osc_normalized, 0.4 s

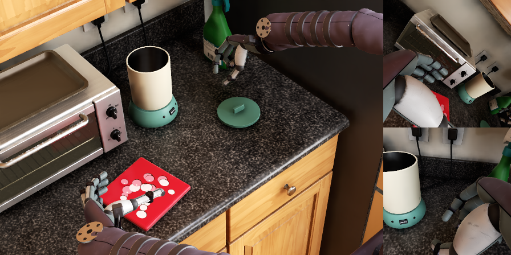R 714 -172 139, 18 50 -85, 97 -22 8, 19, tips 15 17 139, 15 67 140, 6 35 80, -9 33 70, -22 32 62. L 463 282 261, 38 -89 -24, -90 -42 14, 114, tips 15 24 137, 21 -109 141, 4 -109 141, -13 -110 136, -28 -111 118. Camera -281 673 1223, 58 -43 -70, -63 -78 -4

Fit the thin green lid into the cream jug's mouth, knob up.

[-0.227, -0.215, -0.265, -0.025, -0.016, 0.085, 0.69, -0.001, 0.009, 0.000, 0.000, -0.007, 0.001, 0.000, 0.000, 0.000, 0.000, 0.000, 0.000, 0.000, 0.000, 0.000, -0.002, -0.001, 0.001, 0.000, 0.000, 0.000, -1.00, 0.000, 0.000, 0.000, 0.000, 0.000, 0.000, 0.000, 0.000, 0.000, 0.000, 0.000, 0.000, 0.000, 0.000, 0.000]
